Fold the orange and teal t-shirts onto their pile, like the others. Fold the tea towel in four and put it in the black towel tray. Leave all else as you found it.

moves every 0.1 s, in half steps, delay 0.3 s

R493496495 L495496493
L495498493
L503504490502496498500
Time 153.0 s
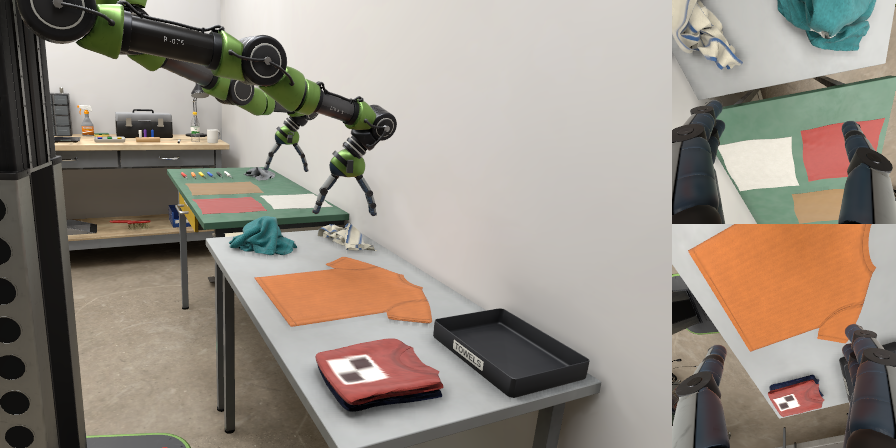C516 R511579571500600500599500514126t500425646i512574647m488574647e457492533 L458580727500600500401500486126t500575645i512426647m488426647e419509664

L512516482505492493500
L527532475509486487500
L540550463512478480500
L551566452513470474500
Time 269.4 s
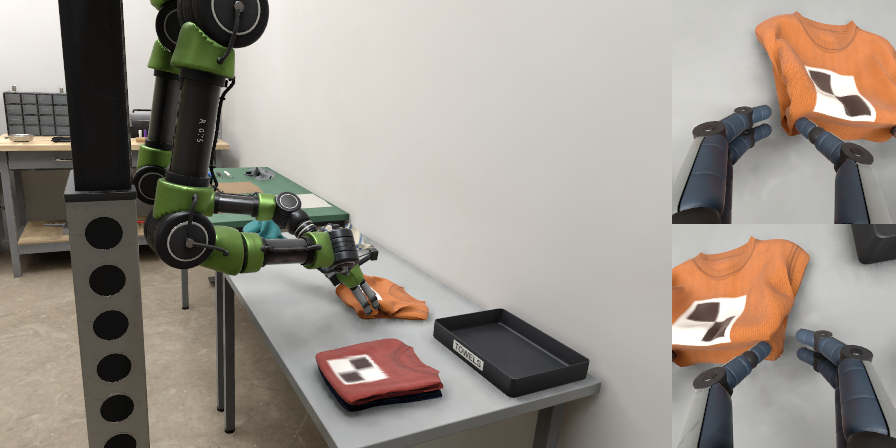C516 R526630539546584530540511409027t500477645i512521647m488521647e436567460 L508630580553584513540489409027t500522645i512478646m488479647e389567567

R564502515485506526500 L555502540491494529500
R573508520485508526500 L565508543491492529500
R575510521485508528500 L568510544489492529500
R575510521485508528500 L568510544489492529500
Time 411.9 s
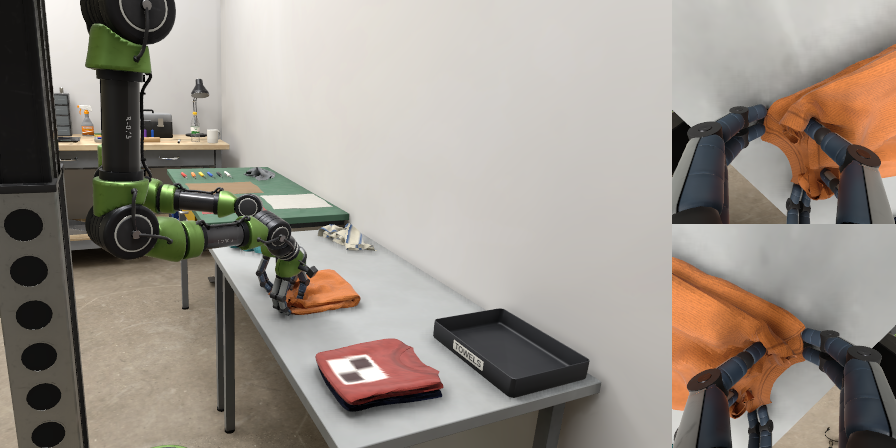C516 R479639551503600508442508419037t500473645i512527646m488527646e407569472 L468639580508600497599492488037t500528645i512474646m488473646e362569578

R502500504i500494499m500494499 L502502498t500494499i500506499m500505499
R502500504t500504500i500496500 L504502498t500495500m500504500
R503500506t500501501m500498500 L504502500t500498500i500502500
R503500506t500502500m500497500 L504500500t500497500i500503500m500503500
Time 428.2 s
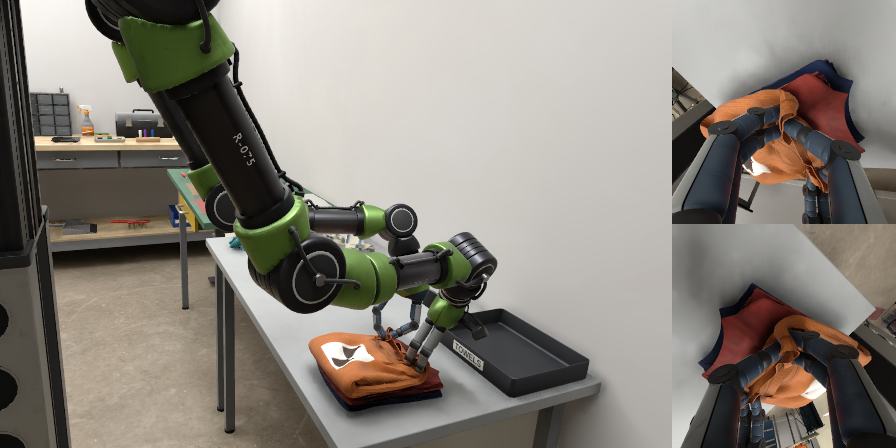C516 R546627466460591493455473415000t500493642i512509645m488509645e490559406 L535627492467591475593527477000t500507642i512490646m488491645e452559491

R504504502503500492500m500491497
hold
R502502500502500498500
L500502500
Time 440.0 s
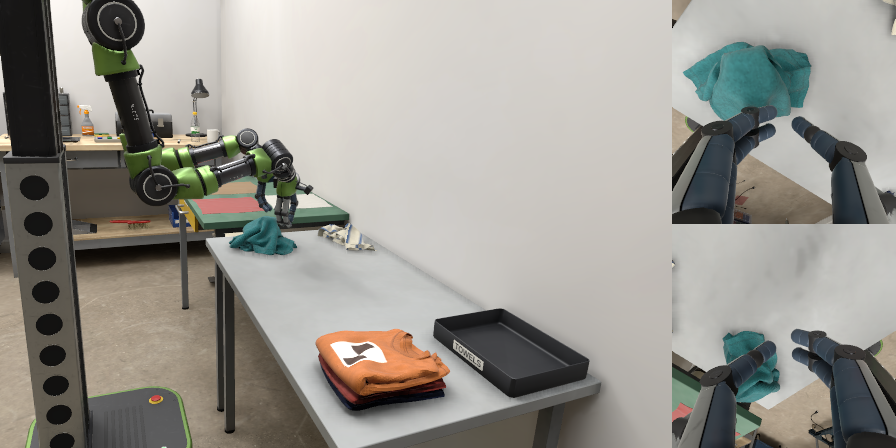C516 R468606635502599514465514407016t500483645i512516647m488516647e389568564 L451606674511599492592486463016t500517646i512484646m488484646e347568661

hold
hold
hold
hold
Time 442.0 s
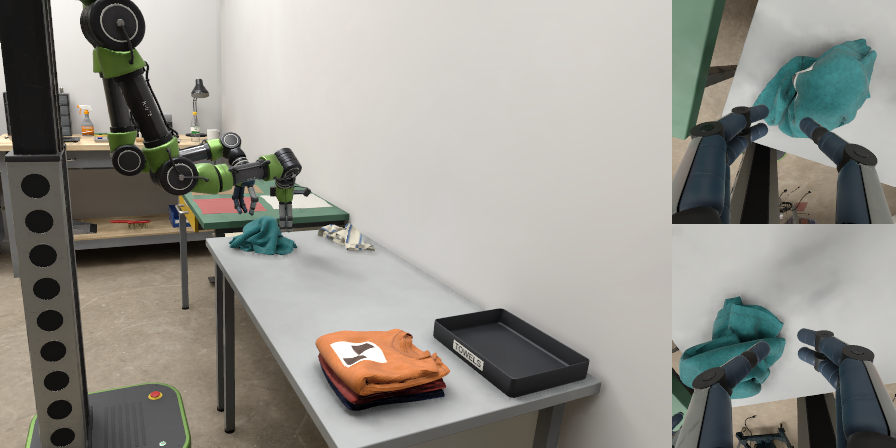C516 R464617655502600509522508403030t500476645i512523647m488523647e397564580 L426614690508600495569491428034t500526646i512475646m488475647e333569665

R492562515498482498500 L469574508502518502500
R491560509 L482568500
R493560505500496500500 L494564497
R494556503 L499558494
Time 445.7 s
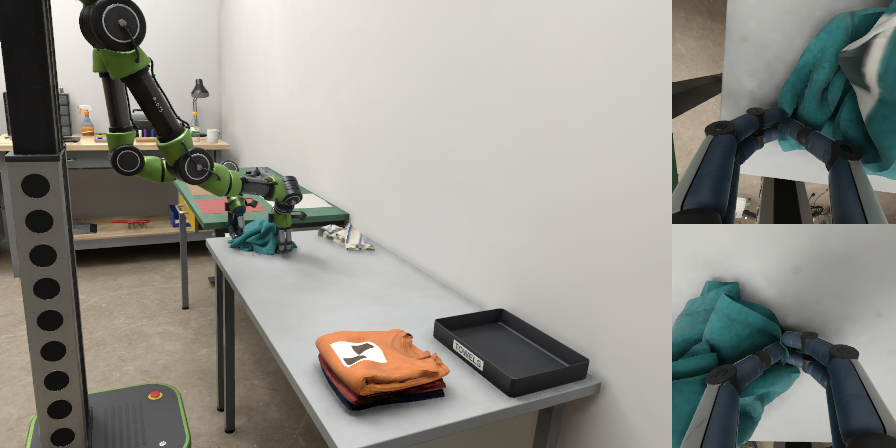C516 R461640662501600506541505409000t500494641i512506643m488507643e405558589 L419640690506600496556494417000t500506640i512491643m488491643e332569665

R498498502t500505498m500494498 L501500494t500494498m500505498
Rt500506498i500494498m500493498
Li500505498m500506498
Ri500494498 Lt500494498
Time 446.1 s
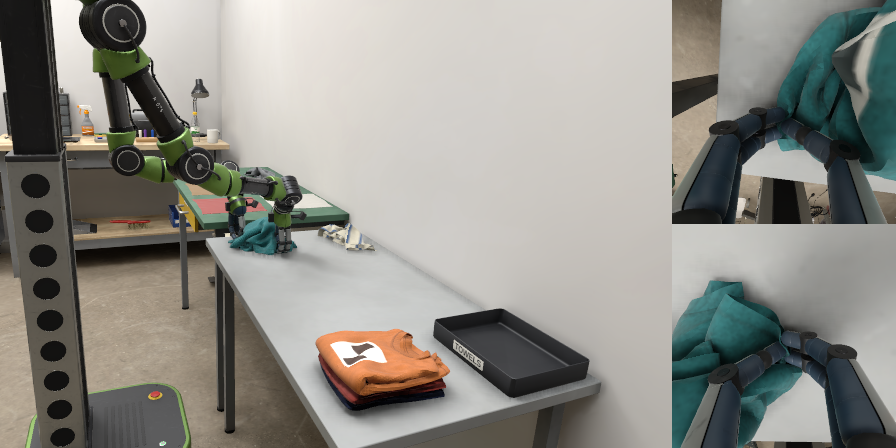C516 R461640663501600506541505409000t500494642i512506644m488507644e405558590 L420640689506600496556494417000t500506641i512493644m488492644e332569665

R498500498t500507497m500493497 Li500506498
Ri500493498
Rm500492497 Lt500493497m500507498
Ri500493497 Li500507498
Rt500508497
Lm500507497
Lt500492497i500507497
Ri500493497m500492496
Rt500509496 Lm500508497
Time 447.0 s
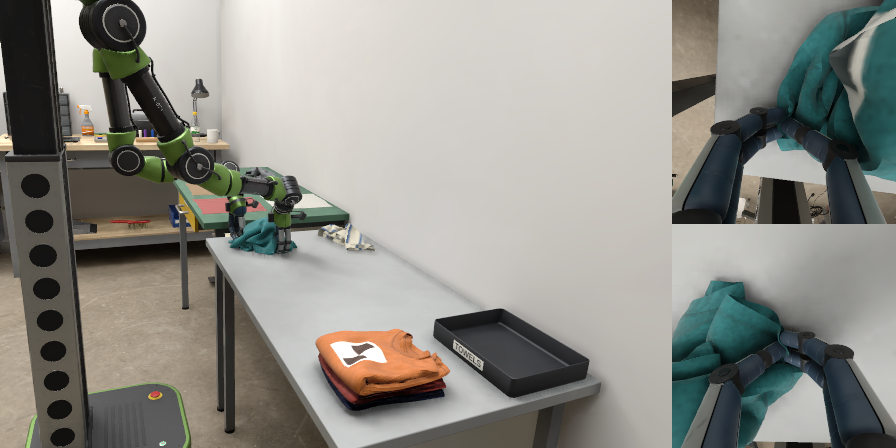C516 R461640663501600506541505409000t500494643i512505645m488506645e405558590 L420640689506600496556494417000t500505642i512493645m488493645e332569665

Li500508497
Lt500492496
Rm500491496
Lt500491496
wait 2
R504484498 L500484500
R508470499 L500472502
R512458499 L500460504
R512458499 L501458506
R508468497 L500466504
R504480498
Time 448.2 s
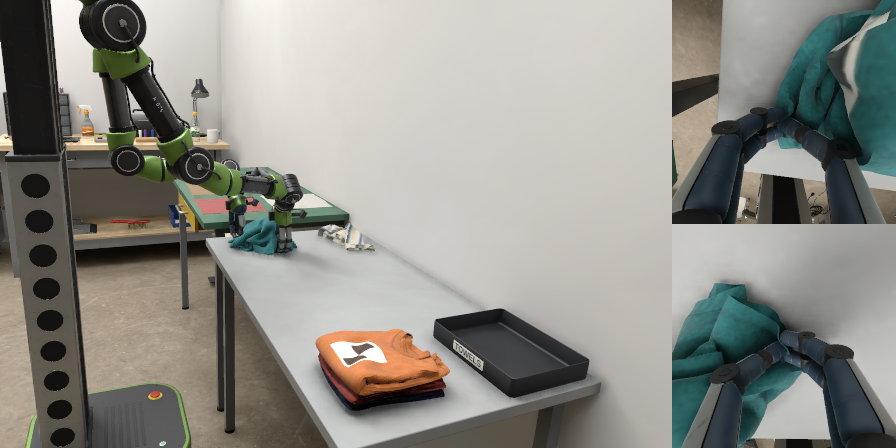C516 R462637663501600506541505409000t500494643i512505645m488506645e405558590 L420638689506600496556494417000t500505643i512493645m488493645e332569665

hold
hold
hold
hold
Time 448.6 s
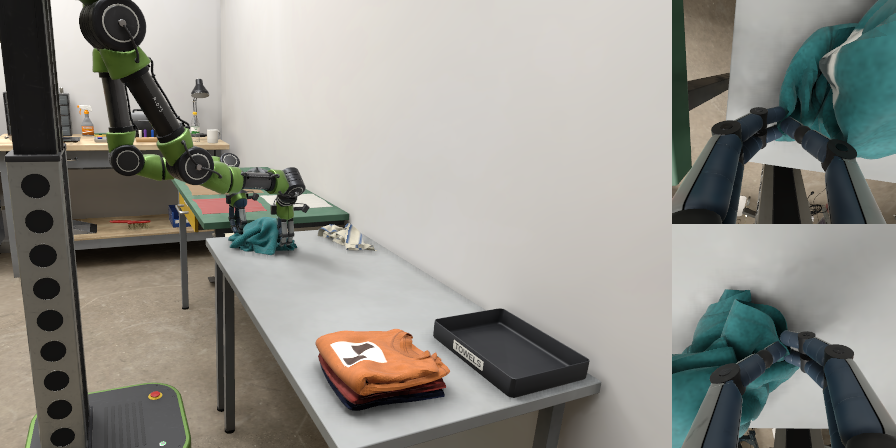C516 R463633663501600506541505409000t500494643i512505645m488506645e405558589 L420633690506600496556494417000t500505643i512493645m488493645e332569665

R517480492504506498500 L511480511505508493500
R535462486505512495500 L525462525510516485500
R552446480507518493500 L539446538516522478500
R558440477507522491500 L543440541517524474500
R562438477507522491500 L545438543517524474500
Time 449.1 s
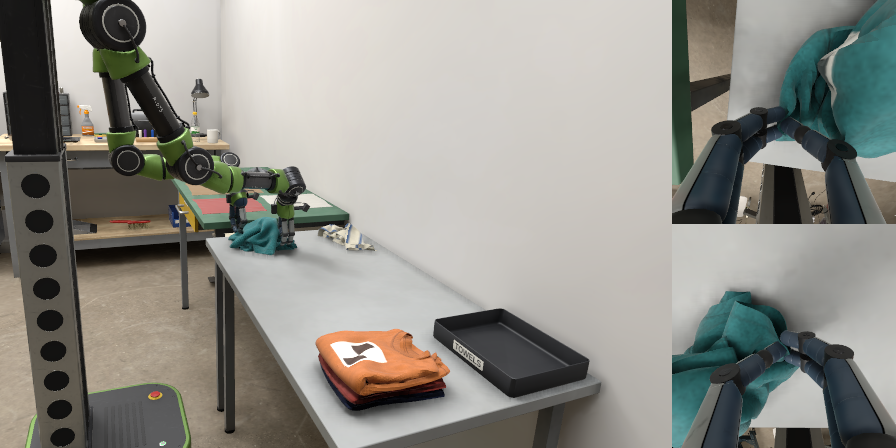C516 R464632663502600507540506408000t500494643i512505645m488506645e405558589 L421632691507600497555494416000t500505643i512493645m488493645e332569665

R559438475509522491500 L545438543517524472500
R553436470509520489500 L540436535519526474500
R542436465511518489500 L536438528523526475500
R535434460511516489500 L531436523527528477500
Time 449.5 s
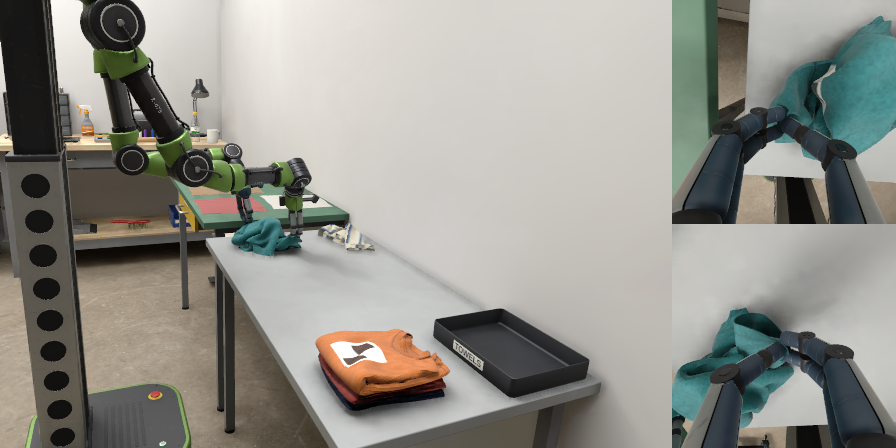C516 R474623660507599510530508405000t500494643i512505645m488506645e405559587 L428623698520598504543495410000t500505643i512493645m488493645e334569667

R531434456511514489500 L528434519530528478500
R529434456509514489500 L528434519530528478500
R529434456509514489500 L528434519530528478500
R529436456509514487500 L528436519528530479500
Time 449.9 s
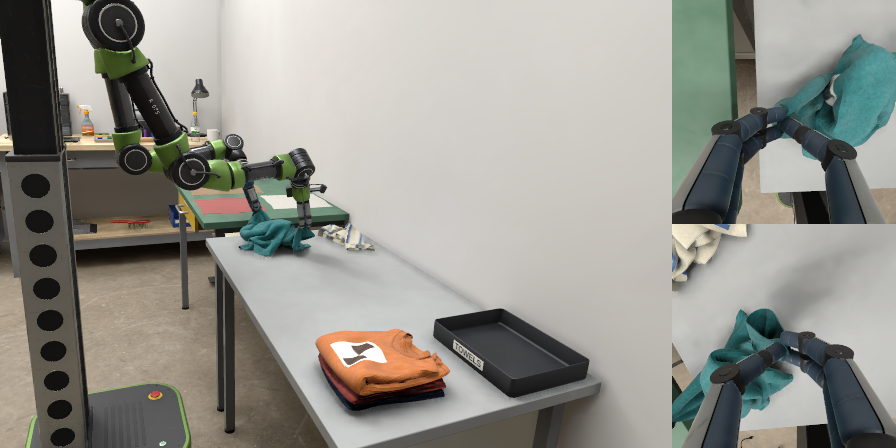C516 R481613655514598515521512403000t500494643i512505645m488506645e404560583 L434613703534593512529501404000t500505643i512493645m488493645e336569668

R531434456510514487500 L530436519527530477500
R531434456510514487500 L528436519529530476500
R529434454511514489500 L528436519530528478500
R523430455510514487500 L524430515532526480500
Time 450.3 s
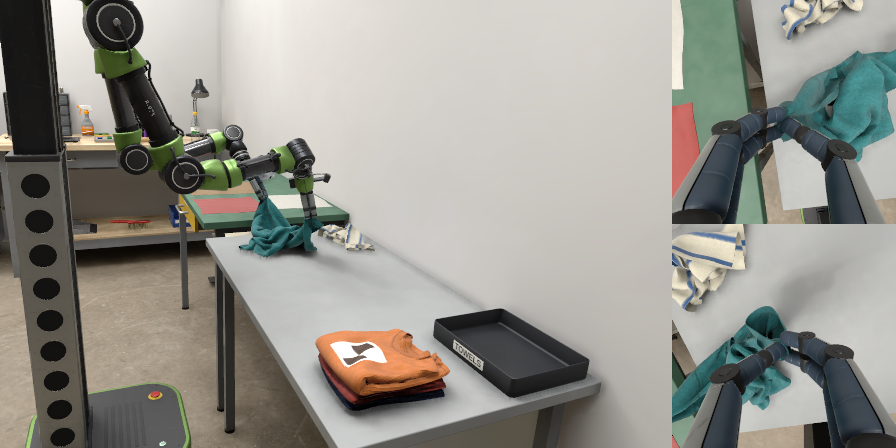C516 R486603648521596518515515402000t500494643i512505645m488506645e402562579 L439603706547586519515514402000t500505643i512493645m488493645e337569668

R515426454510512487500 L519428510534522482500
R508424453512512484500 L513424507534520484500
R506424453512512484500 L511424505536520484500
R506422453512512482500 L511422505536520484500
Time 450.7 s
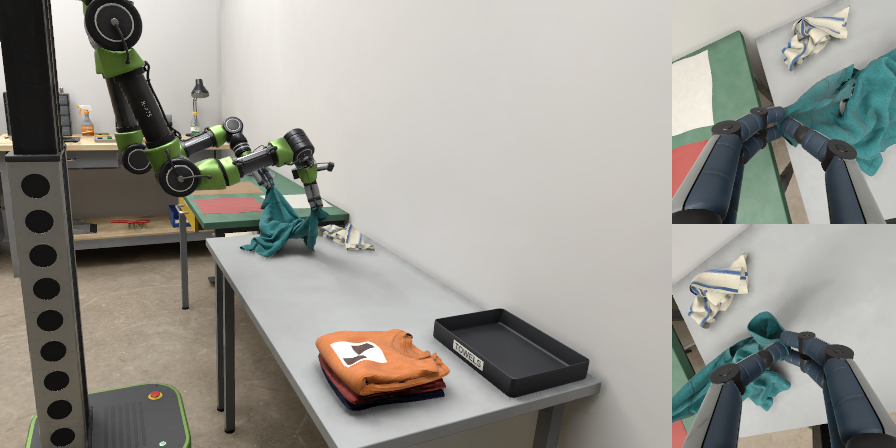C516 R491593642529593522509520402000t500494643i512505645m488506645e400563576 L444593709560576524503528404000t500505643i512493645m488493645e338568669

R506422453512510484500 L511422505536520484500
R506422453512510484500 L513422505537518486500
R506422453512510484500 L513424505537518486500
R506422453512512482500 L513424505537518486500
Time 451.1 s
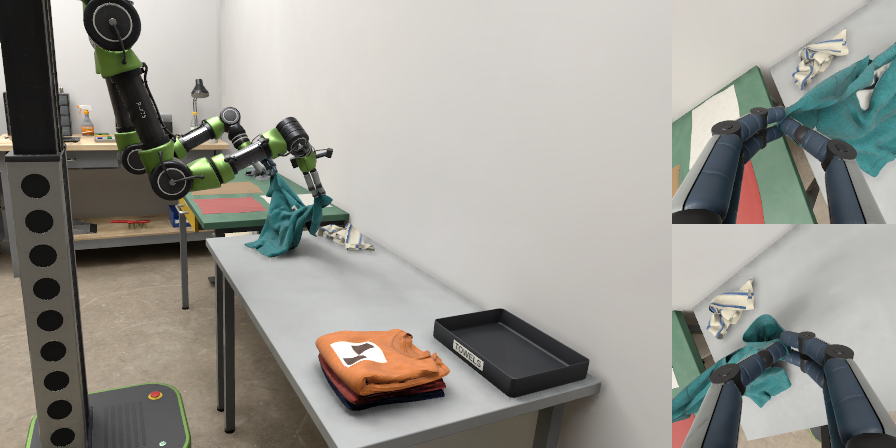C516 R492581635538589526504526404000t500494643i512505645m488506645e397565572 L446581710569566531496546411000t500505643i512493645m488493645e338568669

R504420453512512482500 L511422505536518484500
R499414460512510480500 L504414503538516483500
R494408466512506480500 L500408500538514483500
R491402473512504478500 L496402497538510483500
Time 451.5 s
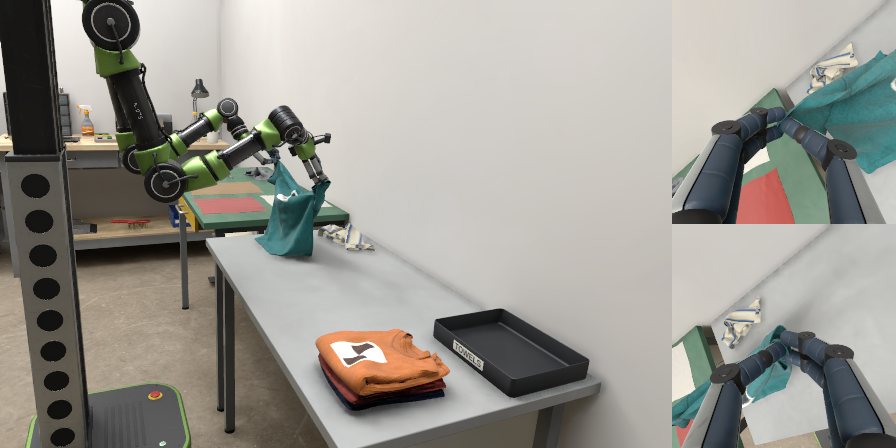C516 R494569628547583529502532405000t500494643i512505645m488506645e395566569 L449569711577553535492563422000t500505643i512493645m488493645e339568669

R489398475514504478500 L494400497538508483500
R489396477513504476500 L494398497540508483500
R487396477513504476500 L494398499540508483500
R487396477511504476500 L494398497540508483500
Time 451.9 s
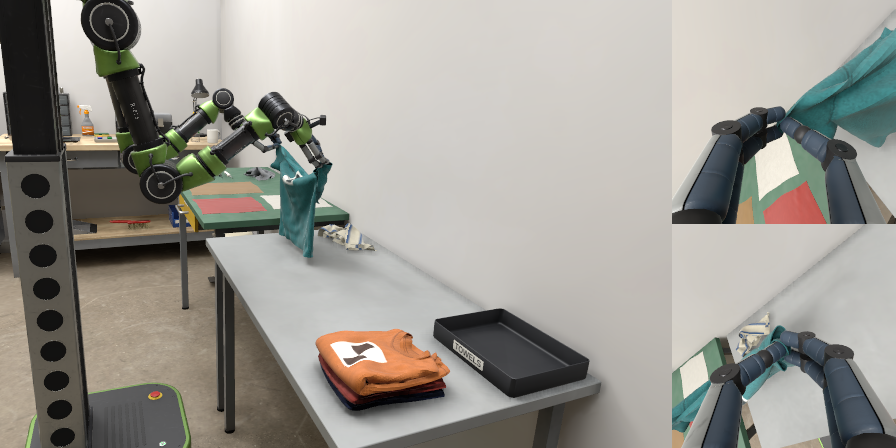C516 R494555623556576533502538408000t500494643i512505645m488506645e393566568 L449555711584539539493578437000t500505643i512493645m488493645e340568669

R487398477511504476500 L494398497540508483500
R487398477511504476500 L494398497540508483500
R487402479512504478500 L494402499536508484500
R490428485510504485500 L496428498527506489500
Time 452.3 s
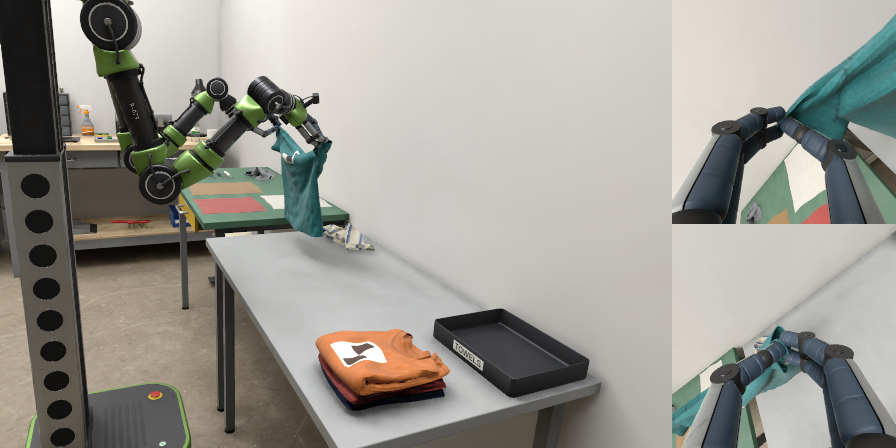C516 R492539619566566536505544410000t500494643i512505645m488506645e393567567 L449539711588523541498589455000t500505643i512493645m488493645e341568669

R495456491 L496456498
L498482498508500497500
R498492498
R498496498500500498500
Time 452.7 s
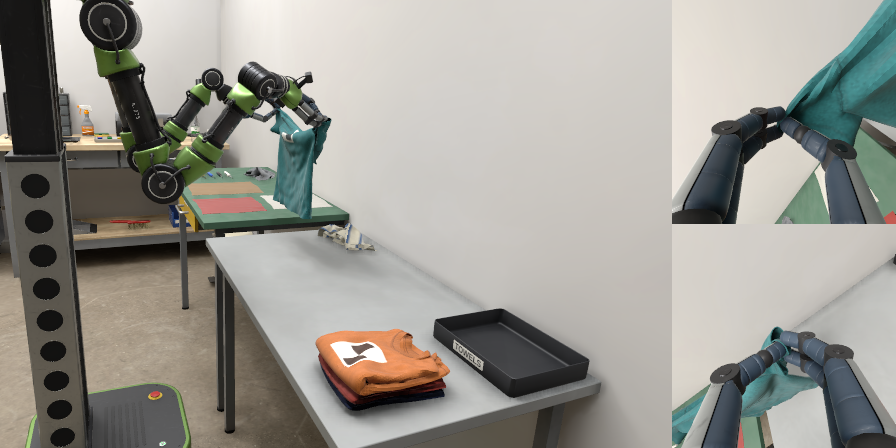C516 R491525616573557538508548413000t500494643i512505645m488506645e395566567 L448525711591509541503596472000t500505643i512493645m488493645e344568670

R496498498
hold
hold
hold
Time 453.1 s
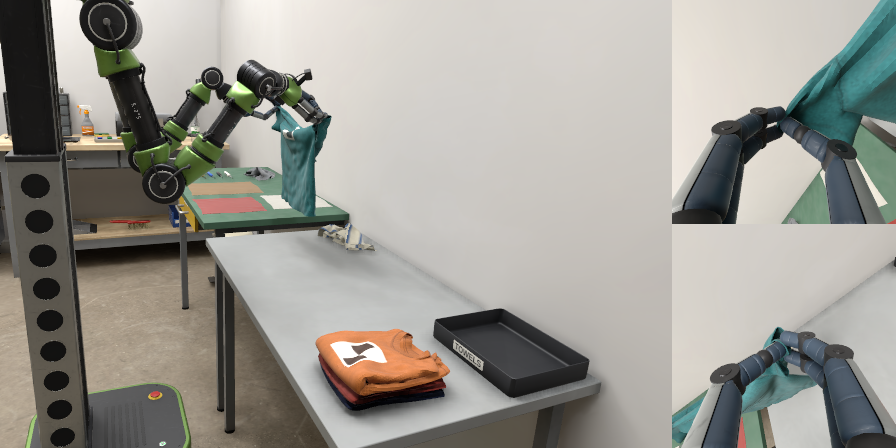C516 R491524616574556538508549413000t500494643i512505645m488506645e396566567 L449524711591507541504596474000t500505643i512493645m488493645e344567670

L496500500
hold
hold
hold
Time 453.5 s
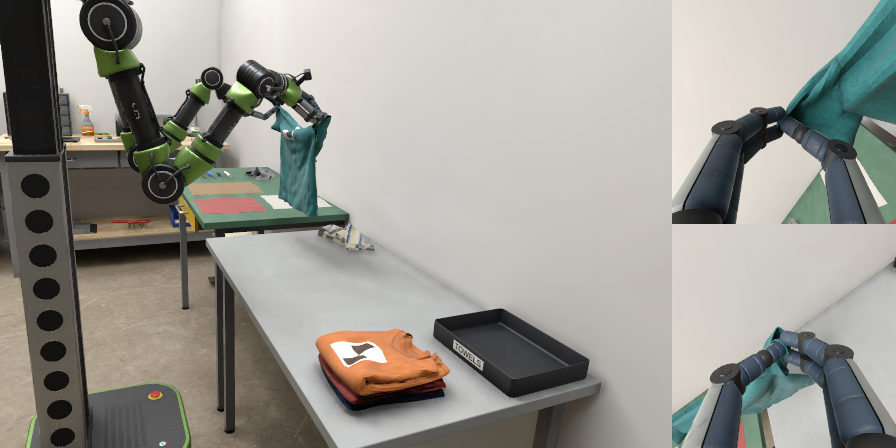C516 R491524616574555538508549413000t500494643i512505645m488506645e395566567 L448524711591507541504596474000t500505643i512493645m488493645e344567670

hold
hold
hold
hold
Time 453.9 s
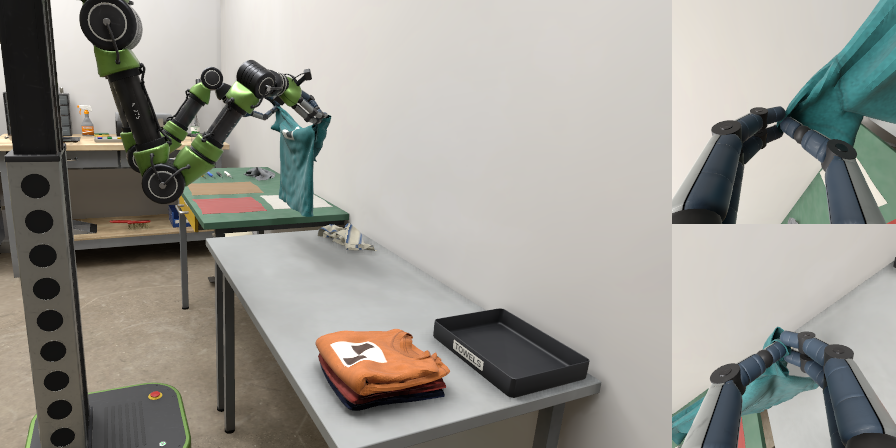C516 R491524616574556538508549413000t500494643i512505645m488506645e395566567 L448524711591507541504596474000t500505643i512493645m488493645e344567670

hold
R496498500
hold
hold
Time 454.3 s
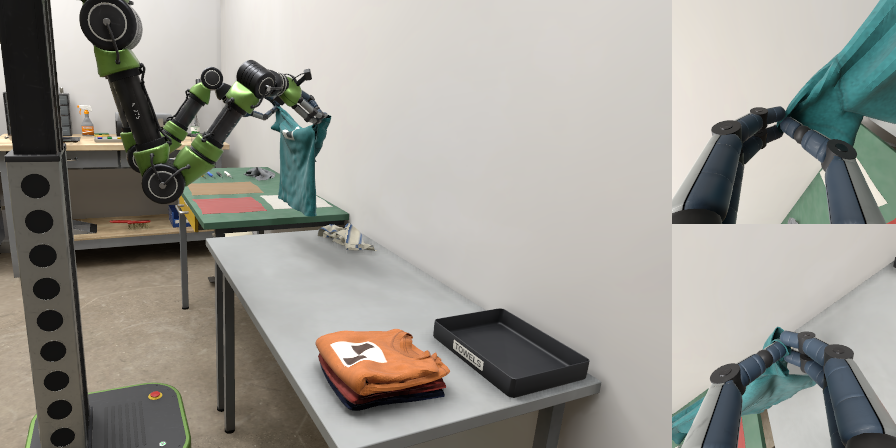C516 R491524616574556538508549413000t500494643i512505645m488506645e395566567 L448524711591507541504596474000t500505643i512493645m488493645e344567670

hold
hold
hold
hold
hold
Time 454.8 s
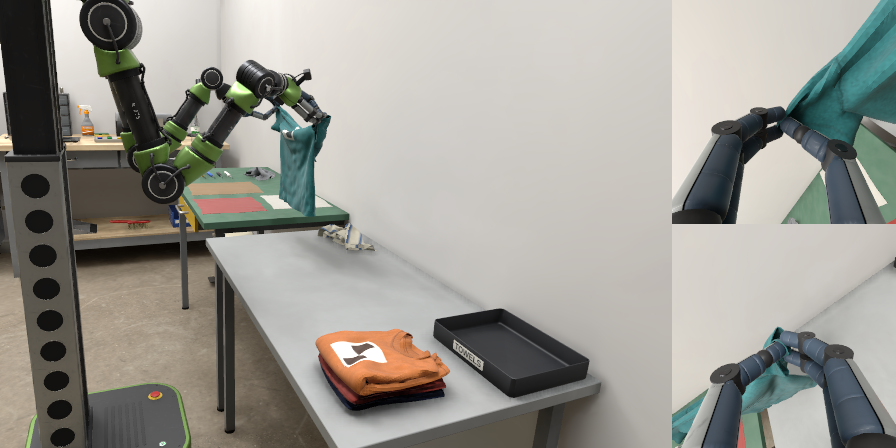C516 R491524616574556538508549413000t500494643i512505645m488506645e395566567 L448524711591507541504596474000t500505643i512493645m488493645e344567670

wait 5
B500497500
B500489500
B500478501
R501500490 B500467501
B500457501
B500449500
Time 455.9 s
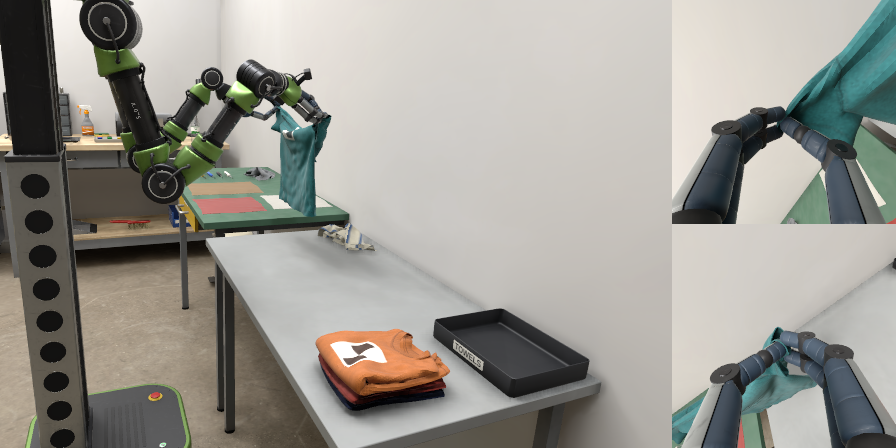C516 R491524615574556538508548413000t500494643i512505645m488506645e396566565 L449524710591507541504596474000t500505643i512493645m488493645e345567668

B500442501
L498498498500500500500 B500437501
B500434502
B499433501
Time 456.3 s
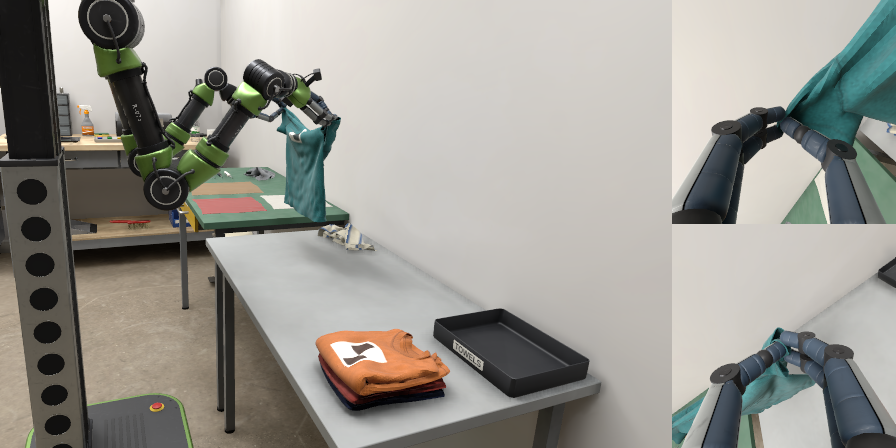C516 R499524597574556538508549413000t500494643i512505645m488506645e402566550 L457524692591507541504596474000t500505643i512493645m488493645e351567653

L498498498 B499433501
B500435501
B500438501
B500444501
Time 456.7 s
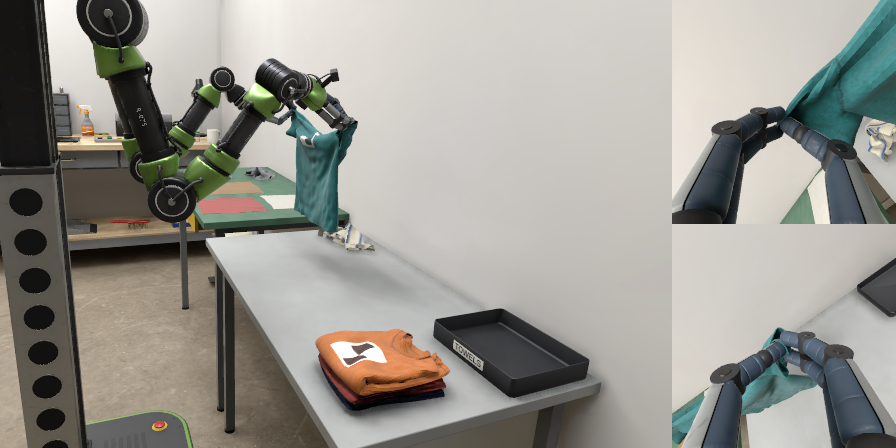C516 R510524573574556539509549413000t500494643i512505645m488506645e413566526 L467524668591507541504596474000t500505643i512493645m488493645e361567629

B500451501
B500459501
B500469501
B500479501
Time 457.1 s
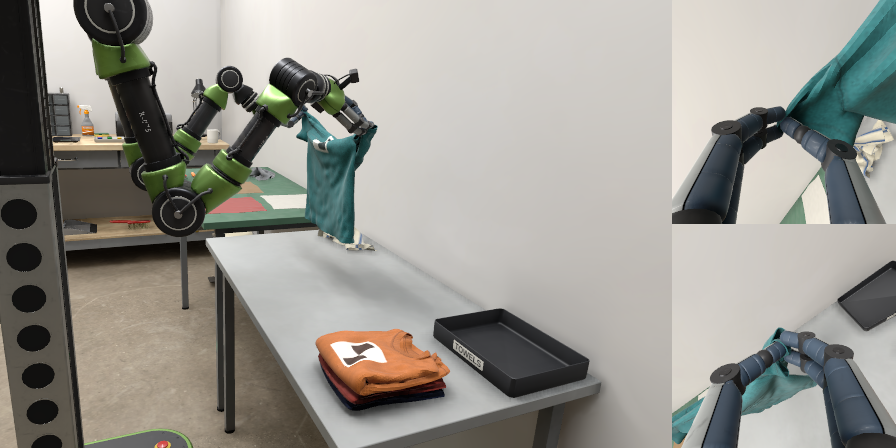C516 R520524550573556539509549413000t500494643i512505645m488506645e424566502 L477524644591507542504597474000t500505643i512493645m488493645e372567605

hold
hold
hold
hold
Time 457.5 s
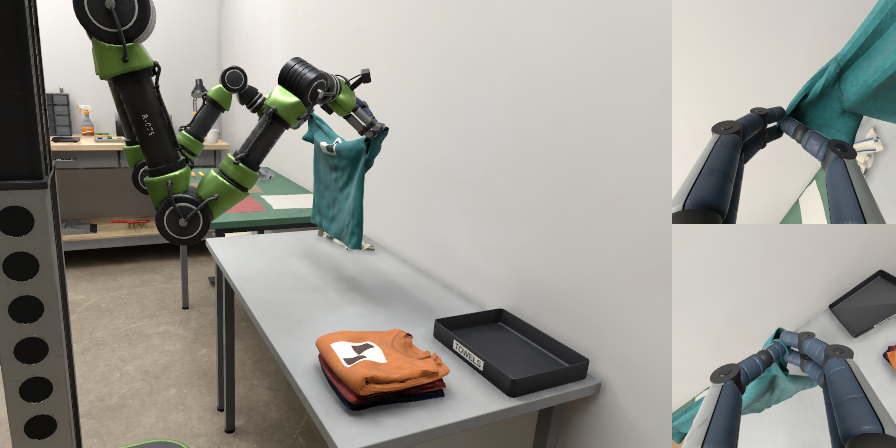C516 R525524540573555539509549413000t500494643i512505645m488506645e429566490 L481524634590507542504597474000t500505643i512493645m488493645e377567593

hold
hold
hold
hold
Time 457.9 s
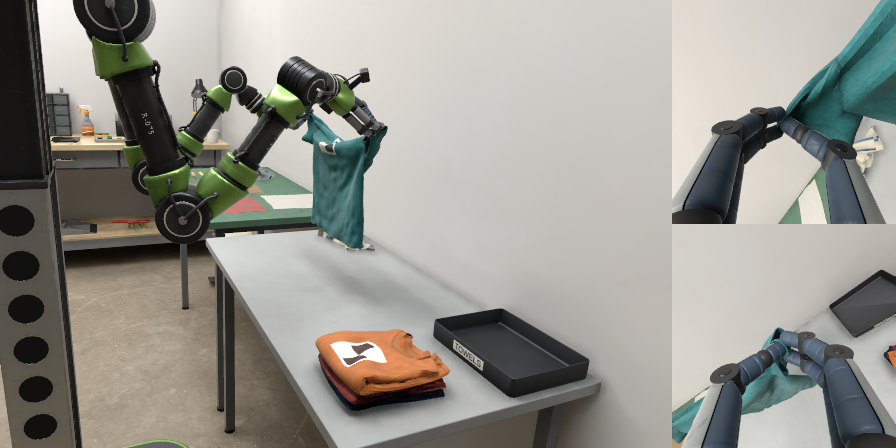C516 R524524541573556539509549413000t500494643i512505645m488506645e429566490 L481524636590507542504596474000t500505643i512493645m488493645e377567592

hold
hold
hold
hold
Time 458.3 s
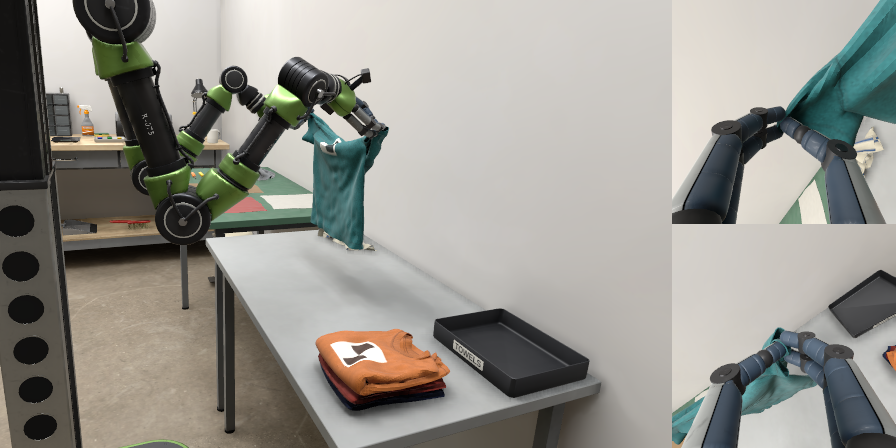C516 R525524540573556539509549413000t500494643i512505645m488506645e430566490 L481524634590507542504596474000t500505643i512493645m488493645e377567592

hold
hold
hold
hold
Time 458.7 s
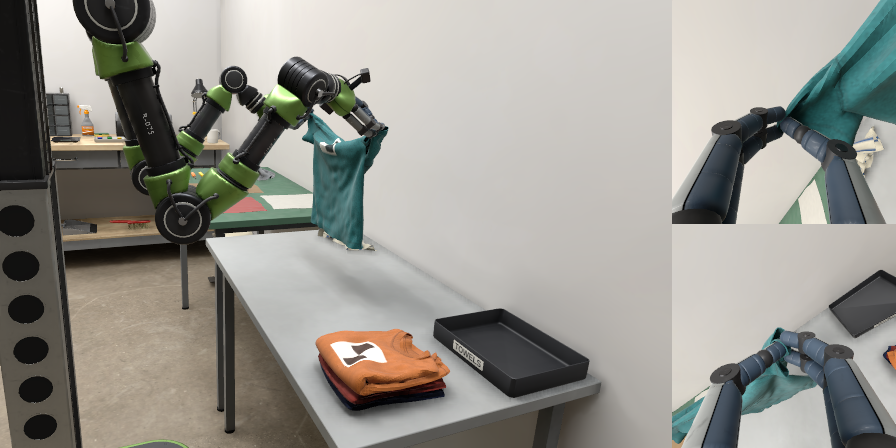C516 R525524541573556539509549413000t500494643i512505645m488506645e429566490 L481524635590507542504596474000t500505643i512493645m488493645e377567592

R510498503500502500500 L515500504502502500500
R527500507 L534500512
R557500519 L564502527504504500500
R582502532502502498500 L587502538504502500500
R602502542502502496500 L604502548506502501500
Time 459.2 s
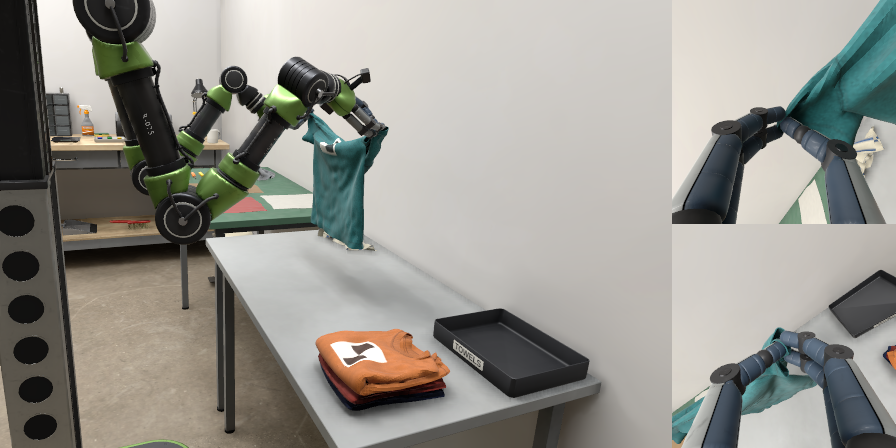C516 R525524541573556539509549413000t500494643i512505645m488506645e430566490 L481524635591507542504596474000t500505643i512493645m488493645e377567592

R610504545 L611502551506500501500
R612502547501500494500 L611502553506500501500
R612502547503500494500 L609500551506500499500
R610500547 L609500551506500499500
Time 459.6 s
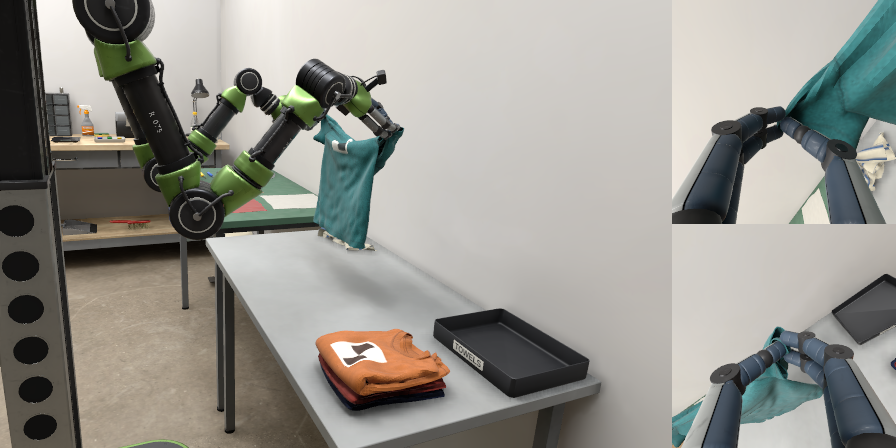C516 R536524545574555538509549413000t500494643i512505645m488506645e437563492 L493525640591506541504597476000t500505643i512493645m488493645e386565596

R612500547503502494500 L609500551506500499500
R612500547 L611502553506500499500
R610502547503502494500 L609502551506500499500
R596506541502500498500 L594506545506500501500
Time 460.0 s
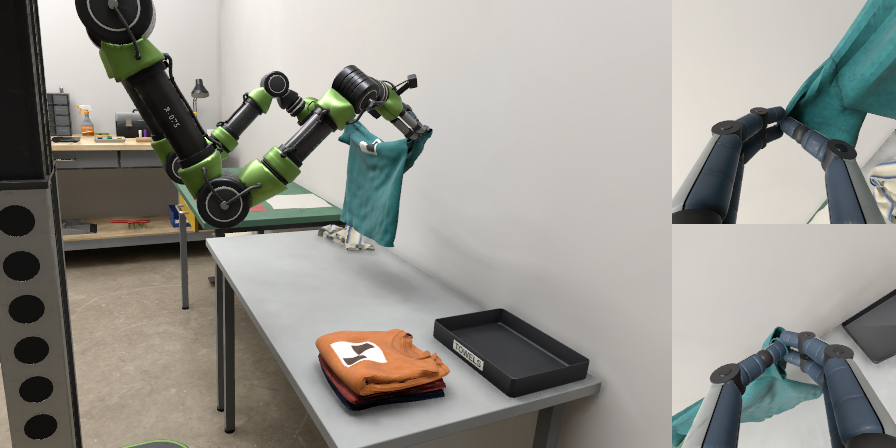C516 R554525552575553539510550414000t500494643i512505645m488506645e448558496 L511525648591505541504598479000t500505643i512493645m488493645e398560602

R576510533500500500500 L577510535505500505500
R562512527498500502500 L560514529505500507500
R551516522498500504500 L551516524503500508500
R538522518 L539522520501500508500
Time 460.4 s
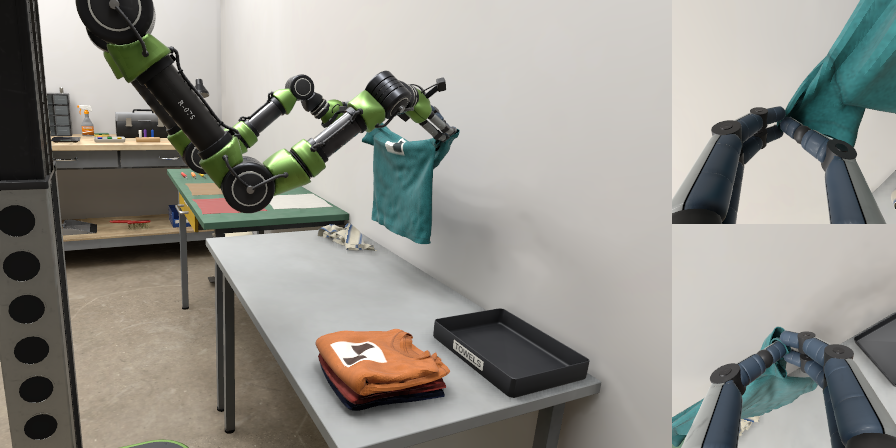C516 R571526560577551539510550414000t500494643i512505645m488506645e459551500 L528526656591504541504598482000t500505643i512493645m488493645e409552607

R527532511 L526530513
R517538506 L515536508499500506500
R510538503 L507538505499500506500
R504528500 L502528504
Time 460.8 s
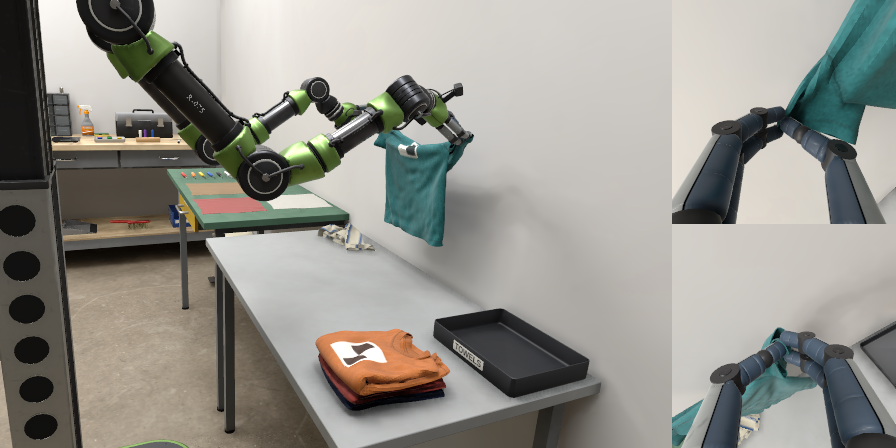C516 R580528564576553539509550414000t500494643i512505645m488506645e465545503 L537529660591507541500599484000t500505643i512493645m488493645e416547609

hold
hold
hold
hold
